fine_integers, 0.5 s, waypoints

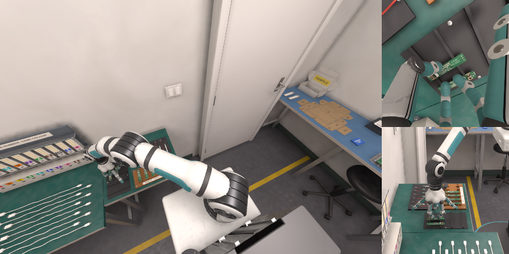R 536 491 843, 0 0 -100, -6 100 0, 28, tips 0 -22 146, 108 -35 134, 13 17 147, -13 18 147, -113 -37 129. Base. Camera 12 159 1731, 58 -26 -77, -40 -92 0
53616,49087,84319,-1013,31376,-50,2780,0,-2176,14639,10792,-3524,13363,1317,1748,14694,-1268,1803,14667,-11253,-3651,12946,0,0,0

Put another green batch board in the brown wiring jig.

53640,49114,81854,-1011,31379,-50,2798,0,-2208,14604,11046,-3616,13117,1302,1742,14696,-1303,1771,14588,-11303,-3665,12942,7,-12,2
